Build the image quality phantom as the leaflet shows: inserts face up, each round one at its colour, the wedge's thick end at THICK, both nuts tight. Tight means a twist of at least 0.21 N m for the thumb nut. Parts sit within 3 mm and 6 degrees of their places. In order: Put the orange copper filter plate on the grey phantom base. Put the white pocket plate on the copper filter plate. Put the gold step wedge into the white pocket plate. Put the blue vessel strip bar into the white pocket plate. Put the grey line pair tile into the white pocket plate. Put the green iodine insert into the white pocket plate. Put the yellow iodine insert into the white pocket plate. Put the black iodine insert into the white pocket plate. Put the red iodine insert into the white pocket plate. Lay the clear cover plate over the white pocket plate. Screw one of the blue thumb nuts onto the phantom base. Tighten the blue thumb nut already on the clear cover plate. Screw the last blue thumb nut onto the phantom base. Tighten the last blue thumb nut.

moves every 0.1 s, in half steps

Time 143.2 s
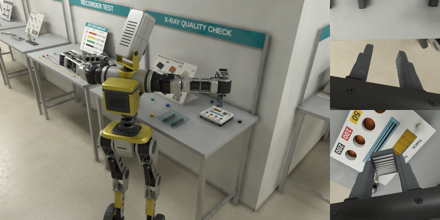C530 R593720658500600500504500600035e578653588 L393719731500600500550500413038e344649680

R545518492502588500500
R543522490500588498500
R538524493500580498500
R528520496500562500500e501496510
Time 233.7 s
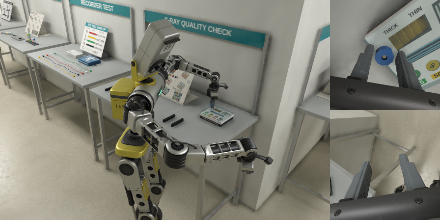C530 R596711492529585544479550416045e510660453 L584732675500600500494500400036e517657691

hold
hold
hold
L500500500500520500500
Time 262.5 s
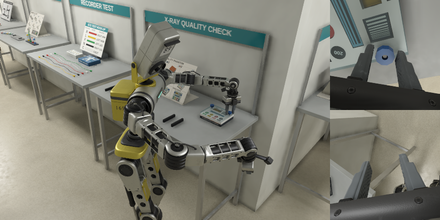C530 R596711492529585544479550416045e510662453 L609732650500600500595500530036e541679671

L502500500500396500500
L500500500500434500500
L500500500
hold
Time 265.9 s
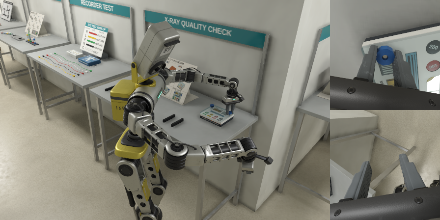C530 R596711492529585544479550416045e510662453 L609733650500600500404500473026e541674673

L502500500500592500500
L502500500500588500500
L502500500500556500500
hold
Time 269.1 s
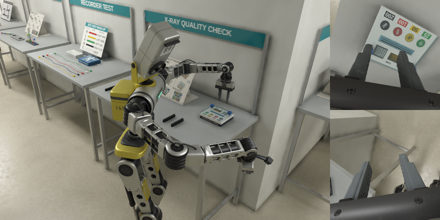C530 R596711492529585544479550416045e510662453 L594703642500600499415500552040e535663681

hold
hold
hold
hold
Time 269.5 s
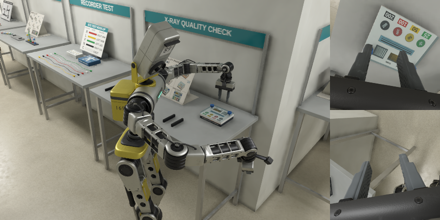C530 R596711492529585544479550416045e510662453 L594703642500600499415500552040e535663681

done
